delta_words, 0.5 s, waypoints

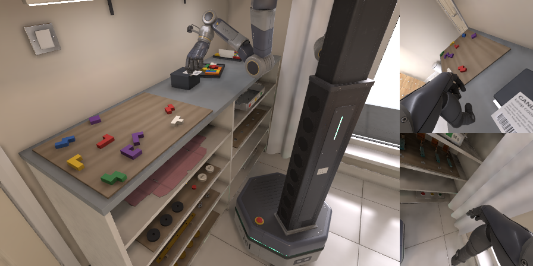R 715 702 1131, 0 100 -1, -22 1 97, 96, tips 15 -12 123, 21 106 124, 4 106 125, -13 107 122, -28 104 102. L -36 350 1021, -1 100 1, 59 -1 81, 18, tips 17 -24 107, 17 -70 108, 7 -43 74, -10 -40 66, -21 -39 60. Base. Camera 1327, -2 56 83, 100 4 0

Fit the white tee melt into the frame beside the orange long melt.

R right 0 tipaway 0t500500500 L left 38 down 49 near 191 ccw 13t500499499i500500501m500500500r500500500l501500500 B500500500
